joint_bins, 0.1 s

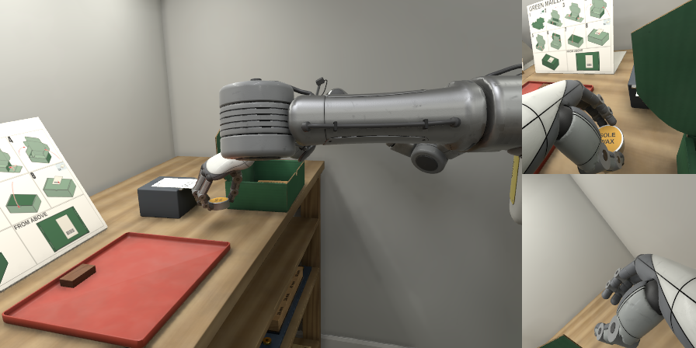R joints 45 34 -6 83 58 -47 66, 862 -259 1039, 37 89 -26, 92 -38 0, 37, tips 14 25 134, 25 77 135, 6 78 135, -11 78 131. L joints 79 54 -85 113 44 -88 142, 716 190 914, 30 -20 -93, -59 -81 -2, 41, tips 14 -21 134, 25 -75 135, 7 -82 136, -11 -75 131. Torso joints 634. Base. Camera 87 921 1226, 55 -79 -26, -83 -56 -4

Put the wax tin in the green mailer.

128 128 128 128 128 128 128 89 128 128 128 128 128 128 128 128 128 128 128 128 129 130 129 134 129 127 126 64 128 128 128 128 128 128 128 128 128 128 128 128 128 128 128 128
